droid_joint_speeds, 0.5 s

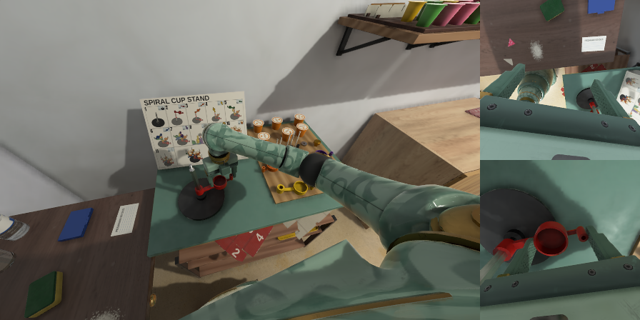R joints 56 18 -60 86 96 -125 -88, 482 -94 68, 0 0 -100, 12 -99 0, 83. L joints 112 78 -83 116 -130 141 -131, 361 387 347, 0 0 -100, 89 -45 0, 110. Torso joints 382. Base. Camera 125 -28 577, 62 -24 -75, -36 -93 0

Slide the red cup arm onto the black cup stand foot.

[-0.04, -0.02, 0.00, -0.05, -0.09, 0.07, -0.08, 0.30, 0.00, 0.00, 0.00, 0.00, 0.00, 0.00, 0.00, 0.00, 0.000, 0.000, 0.000, 0.000]
